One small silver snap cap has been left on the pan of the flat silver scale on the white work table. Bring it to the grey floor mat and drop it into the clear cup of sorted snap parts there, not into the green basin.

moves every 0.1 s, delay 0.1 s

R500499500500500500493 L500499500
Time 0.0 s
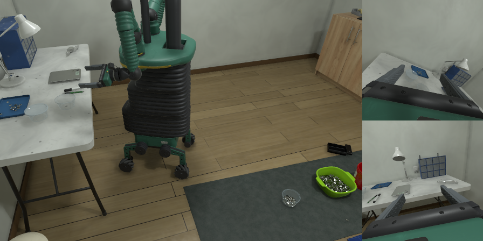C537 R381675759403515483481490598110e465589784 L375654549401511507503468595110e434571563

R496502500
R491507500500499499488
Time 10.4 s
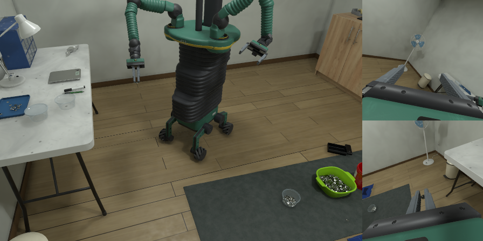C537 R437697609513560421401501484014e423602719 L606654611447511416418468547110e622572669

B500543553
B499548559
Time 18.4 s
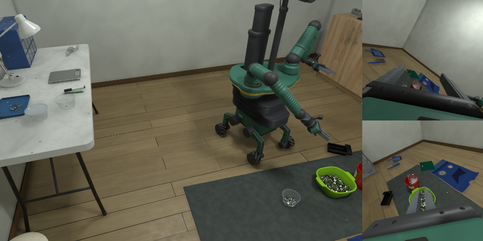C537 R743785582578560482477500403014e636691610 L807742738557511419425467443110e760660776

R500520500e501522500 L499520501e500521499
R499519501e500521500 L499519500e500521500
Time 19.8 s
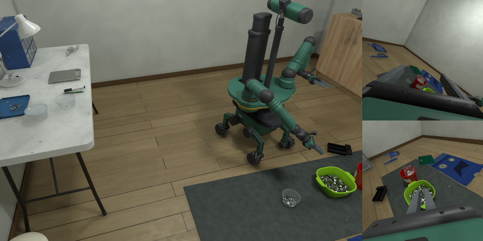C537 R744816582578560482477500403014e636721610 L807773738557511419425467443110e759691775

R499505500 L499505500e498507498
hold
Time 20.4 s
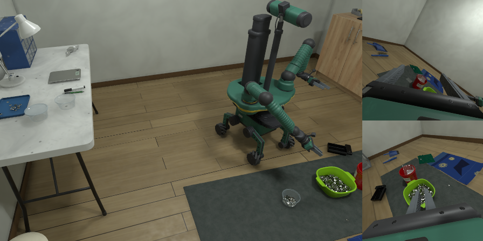C537 R742819581577560481476500403014e635724610 L807775738557511419425467443110e759693775

R473529483500507500500
R469534480500508500500
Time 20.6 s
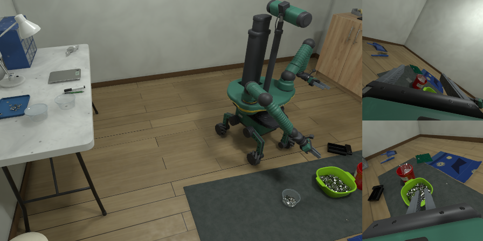C537 R738825578576561478472500404014e634727609 L807775738557511419425467443110e759693775

R468536480501508501500
R467538480501509501500e488528496
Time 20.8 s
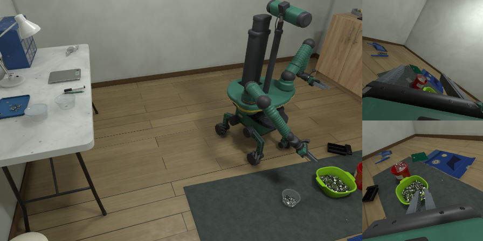C537 R731832573575561473467500406014e631733608 L807775738557511419425467443110e759693775

R466538481500509501500
R466538482500508501500
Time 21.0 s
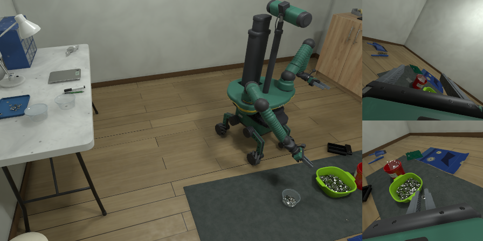C537 R724841569573561469461501408014e629739607 L807775738557511419425467443110e759693775

R467538481500508500500
R467539482500508500500
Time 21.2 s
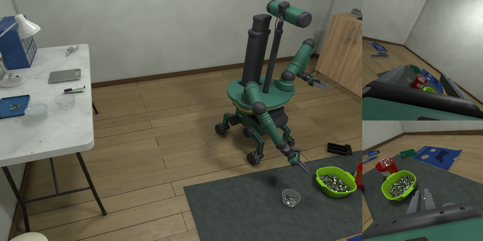C537 R717849565571562465456500410014e625746607 L807775738557511419425467443110e759693775

R467539483500508501500
R468538484500508501500
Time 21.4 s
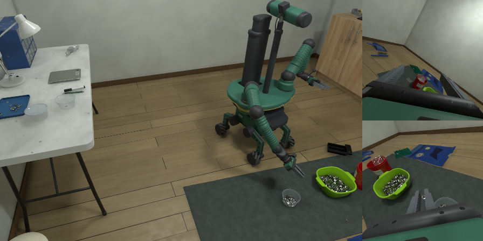C537 R711858561568562462451501413014e623753608 L807775738557511419425467443110e759693775

R470537485500507501500e487536508
R474532487500506501500e488533509
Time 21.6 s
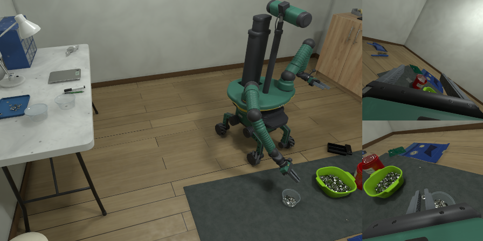C537 R704866558566563458446500416014e620761609 L807775738557511419425467443110e759693775

R479525489500505500500e493526508
R485517493500504500500e496517506
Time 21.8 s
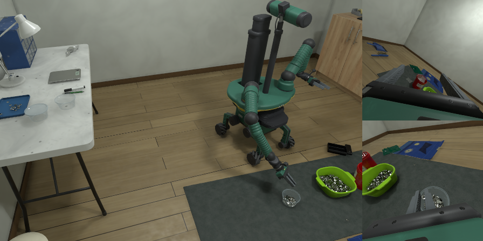C537 R699872555564563456443500418014e618767611 L807775738557511419425468443110e759693775

R490510496e498510504
Re500504501 L500498501
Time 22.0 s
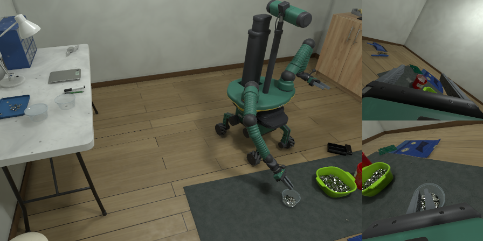C537 R696876554563563454441501419014e617770612 L807775738557511419425468443110e759693775

R499500499
hold
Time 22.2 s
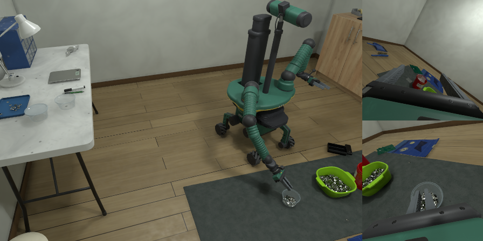C537 R696877553563563454441500420014e617770612 L807775738557511419425467443110e759693775

hold
hold
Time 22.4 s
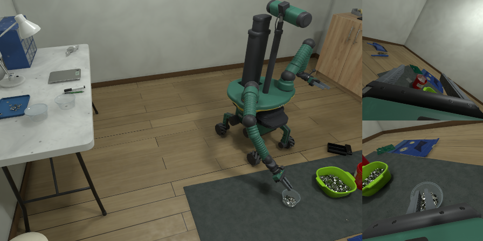C537 R696877553563563454441500420014e617770612 L807775738557511419425468443110e759693775

hold
hold
R501498500
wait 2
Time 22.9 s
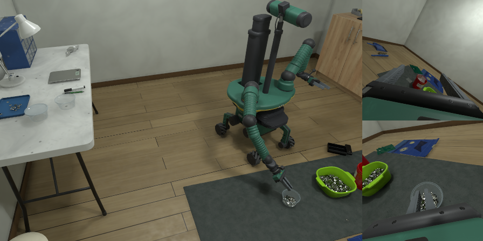C537 R696877553563563454441500420014e618770612 L807775738557511419425468443110e759693775

hold
R504503496500500500493
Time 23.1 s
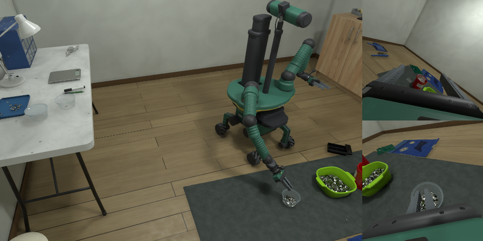C537 R696877553563563454441500420014e618770612 L807775738557511419425468443110e759693775

R507509491500500500493
R509518489500500500493
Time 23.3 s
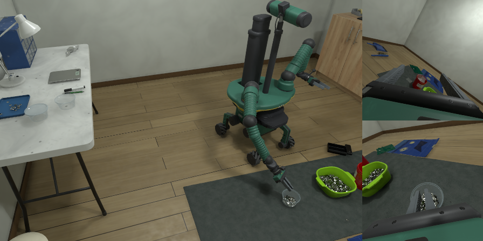C537 R698879551563563454441500419013e619773613 L807775738557511419425467443110e759693775

R508525489
R505528491
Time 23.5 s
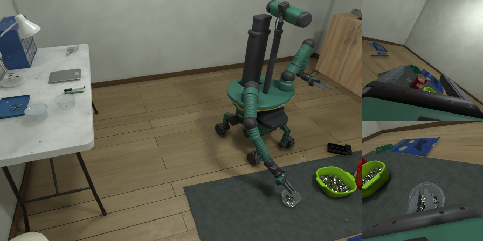C537 R700884549563563455441501419012e623780615 L807775738557511419425468443110e759693775

R502526494499501500500
R501518497
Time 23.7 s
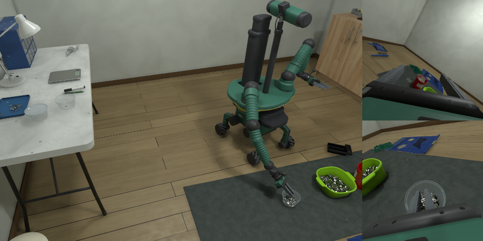C537 R700890548563563454441500419012e629784617 L807775738557511419425468443110e759693775

R500511499500501500520
R500504499
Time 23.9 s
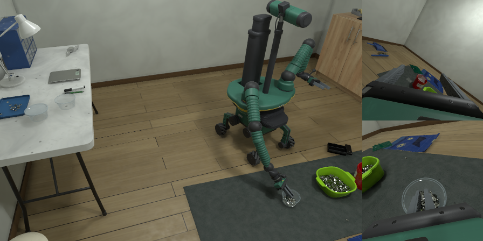C537 R700892548563563454440500420013e632787618 L807775738557511419425468443110e759693775

hold
hold
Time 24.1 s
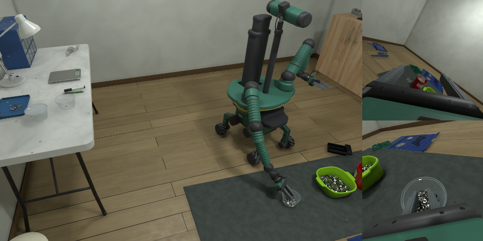C537 R701893548563563454440501420032e633787619 L807775738557511419425467443110e759693775

R500498500
R499492500
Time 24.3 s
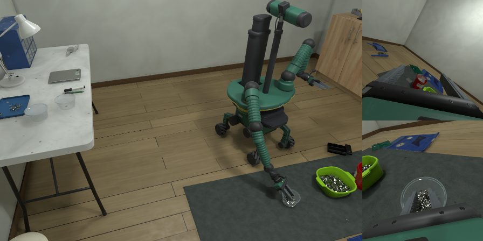C537 R701893548562563454440500420032e633787619 L807775738557511419425467443110e759693775

R498483500
R496469502
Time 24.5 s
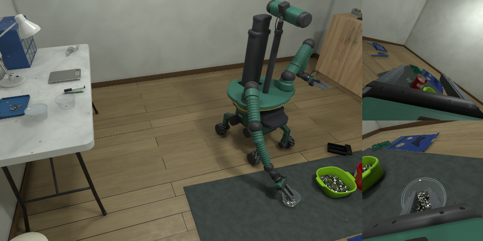C537 R700890548562563454440500420032e629785617 L807775738557511419425467443110e759693775

R496456505500500500528
R492448510500499499500
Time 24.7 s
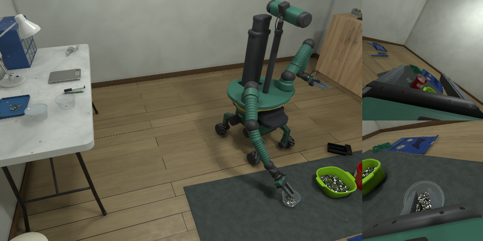C537 R699882548562563453439500420033e620779615 L807775738557511419425468443110e759693775

R487449515
R481454516500499500500
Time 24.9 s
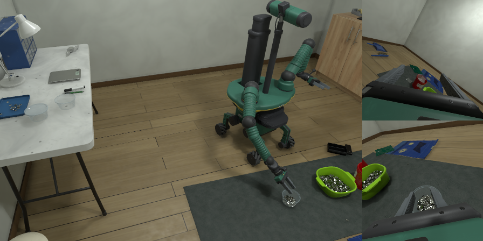C537 R696871551562563453440500420060e615766612 L807775738557511419425468443110e759693775

R479460517
R483471514
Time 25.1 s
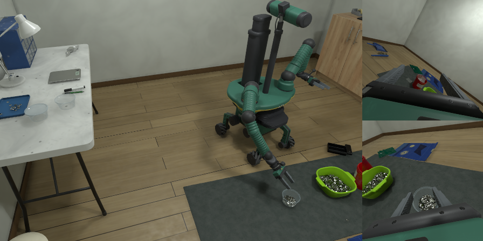C537 R692863554562563453440500420060e612755610 L807775738557511419425467443110e759693775

R489481510
R495491505
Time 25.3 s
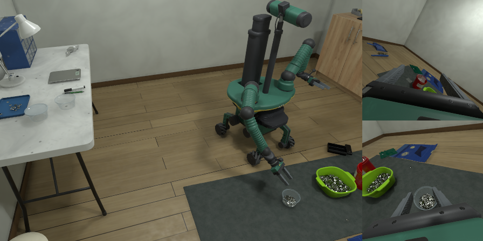C537 R689859556562563453440500420060e610750610 L807775738557511419425468443110e759693775

R498496502
hold
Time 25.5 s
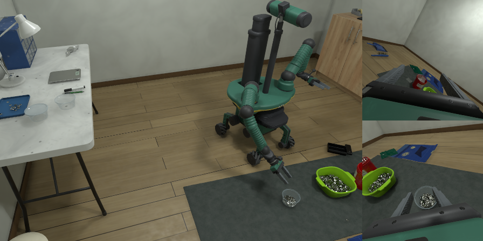C537 R689858557562563454440500420060e609750611 L807775738557511419425467443110e759693775

hold
hold
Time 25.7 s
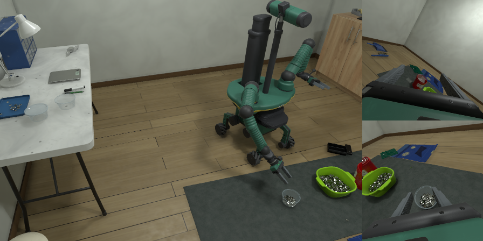C537 R689858557563563454440500420060e609750611 L807775738557511419425468443110e759693775

hold
hold
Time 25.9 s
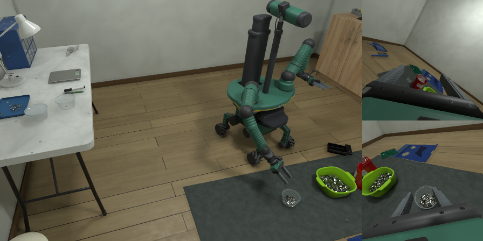C537 R689858557563563454440500420060e609750611 L807775738557511419425468443110e759693775

hold
hold
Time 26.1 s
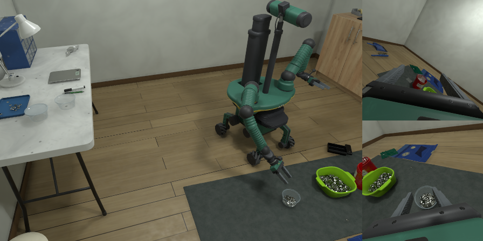C537 R689858557563563454440500420060e609750611 L807775738557511419425468443110e759693775

hold
hold
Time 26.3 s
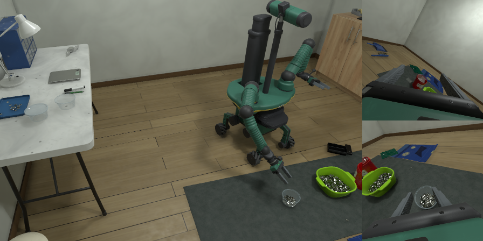C537 R689858557563563454440500420060e609750611 L807775738557511419425468443110e759693775

hold
hold
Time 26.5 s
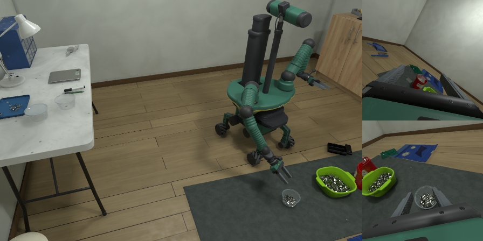C537 R689858557563563454440500420060e609750611 L807775738557511419425468443110e759693775

hold
hold
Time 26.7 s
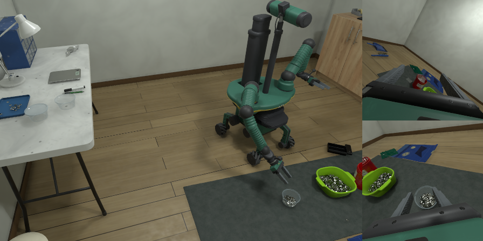C537 R689858557563563454440500420060e609750611 L807775738557511419425468443110e759693775

done
